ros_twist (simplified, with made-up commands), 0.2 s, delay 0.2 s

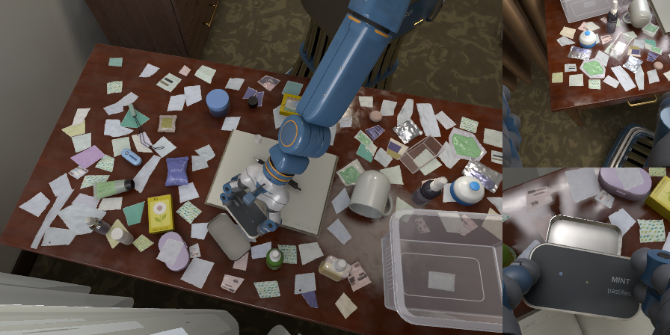R 419 -694 96, 7 -63 -77, -97 -22 9, 77, tips 0 -50 116, 15 44 118, -16 54 117. L 427 61 319, 47 -61 -64, -80 -61 0, 115, tips 0 72 116, 15 -71 117, -15 -71 117. Camera 610 -767 825, -34 17 -92, 53 85 -4

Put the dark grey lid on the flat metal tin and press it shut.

right_twist: {linear: {x: 0.006, y: -0.073, z: -0.052}, angular: {x: -0.07, y: -0.07, z: -0.01}}
right_gripper: {position: 0.062}
right_thumb: {thumb_x: 0.000, thumb_y: 0.000, thumb_z: 0.000}
right_index: {index_x: 0.000, index_y: 0.000, index_z: 0.000}
right_middle: {middle_x: 0.000, middle_y: 0.000, middle_z: 0.000}
left_twist: {linear: {x: 0.000, y: 0.000, z: 0.000}, angular: {x: 0.00, y: 0.00, z: 0.00}}
left_gripper: {position: 0.115}
left_thumb: {thumb_x: 0.000, thumb_y: 0.000, thumb_z: 0.000}
left_index: {index_x: 0.000, index_y: 0.000, index_z: 0.000}
left_middle: {middle_x: 0.000, middle_y: 0.000, middle_z: 0.000}
